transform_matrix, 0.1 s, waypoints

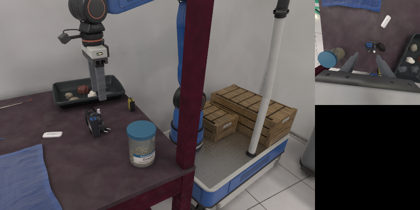R 829 32 177, 0 1 -100, -13 -99 -1, 70. Camera 1099 723 528, -53 -69 -49, -80 60 1
matrix: 0.992 -0.130 0.001 0.829 -0.130 -0.991 0.010 0.032 0.000 -0.010 -1.000 0.177; gripper: 0.070

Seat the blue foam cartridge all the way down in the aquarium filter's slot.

done
